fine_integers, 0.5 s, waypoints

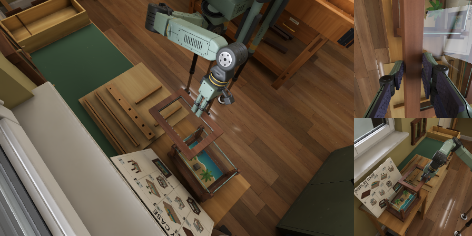R 611 336 242, 30 3 -95, 95 -3 30, 28. Base. Camera 925 503 894, -30 -27 -91, -77 64 7
61135,33610,24166,20976,20511,3545,2831,0,0,0

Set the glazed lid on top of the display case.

62552,45414,22576,20961,20167,3378,97,11,2,0
